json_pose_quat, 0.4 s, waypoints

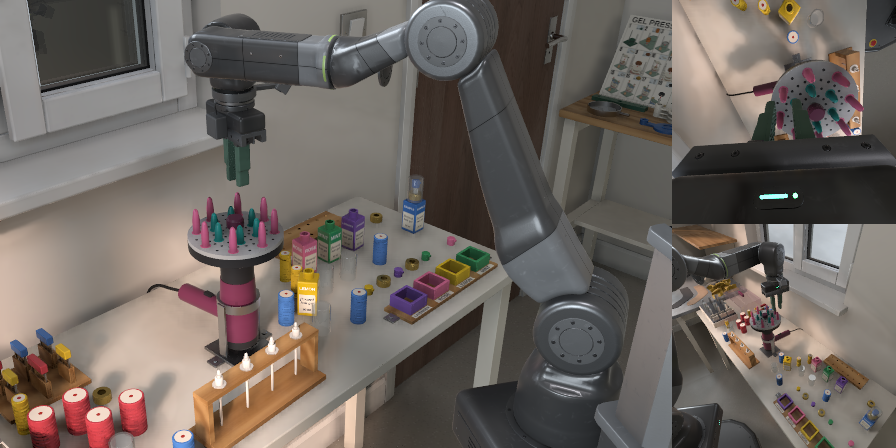R 467 417 306, 0 0 -100, -93 -38 0, 20. Base. Camera -715 583 831, 85 -24 -46, -26 -96 2
{"arm": {"position": [0.467, 0.417, 0.306], "rotation": [0.001, 0.831, -0.557, 0.002], "gripper": 0.020}, "base": [0.000, 0.000, 0.000]}

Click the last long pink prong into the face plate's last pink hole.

{"arm": {"position": [0.424, 0.372, 0.351], "rotation": [-0.001, 0.831, -0.557, -0.001], "gripper": 0.060}, "base": [0.000, 0.000, 0.001]}
